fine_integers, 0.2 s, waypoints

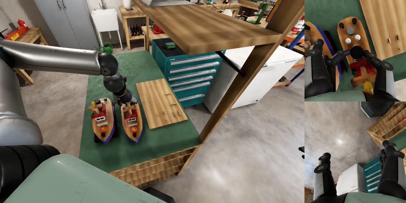R 379 -395 1180, 0 1 -100, 0 100 1, 126, tips 0 -75 145, 23 74 147, 0 74 147, -23 74 147. L 496 327 1006, 36 11 -93, 22 -97 -3, 30, tips 0 29 145, 23 -82 143, 0 -18 146, -23 -80 145. Base. Head 22 47. Camera 127 29 1510, 63 25 -74, 37 -93 0
37873,-39520,117958,-20,31411,97,12610,0,-7532,14508,2303,7367,14673,0,7366,14673,-2303,7366,14673,49628,32656,100605,-29943,-3312,-5812,2967,0,2919,14472,2303,-8197,14341,0,-1818,14641,-2303,-8026,14452,0,0,0,3765,8275

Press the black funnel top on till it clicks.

37885,-39547,117944,4,31427,-3,12610,0,-7528,14510,2303,7360,14675,0,7360,14675,-2303,7360,14675,49632,32648,100686,-29899,-3332,-5930,3587,0,3333,14503,2303,-7843,14474,0,-2231,14649,-2303,-8064,14445,1,-10,3,3773,8276
